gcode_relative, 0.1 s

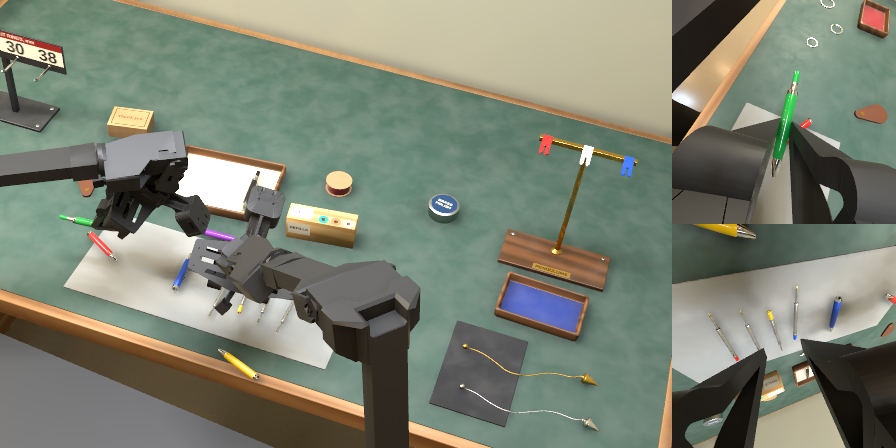R 374 -123 80, 45 30 -84, -25 95 21, 34. L 381 114 87, -17 58 -80, 97 26 -2, 9. Camera -502 -581 1220, 66 24 -72, 40 -91 6

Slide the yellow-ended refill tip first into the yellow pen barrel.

T1 G91 G1 X0.0 Y0.0 Z0.0 A0.0 B0.0 C0.0 S33.4
T2 G91 G1 X10.6 Y0.4 Z-2.0 A0.3 B0.5 C-6.4 S5.0
